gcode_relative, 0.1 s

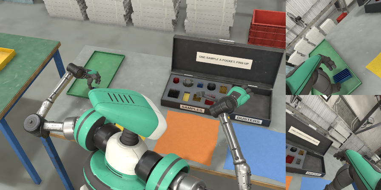R 498 -250 316, 43 0 -90, 90 0 43, 96, tips 15 -12 123, 21 106 124, 4 106 125, -13 107 122, -28 104 102. L 370 522 72, 0 1 -100, -97 -24 0, 44, tips 15 -17 124, 24 -76 125, 6 -76 125, -10 -40 66, -22 -39 60. Base. Camera -368 -543 1253, 51 48 -71, 64 -77 -6

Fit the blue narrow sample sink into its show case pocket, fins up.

T2 G91 G1 X0.1 Y0.1 Z-2.2 A0.0 B0.0 C0.0 S44.0
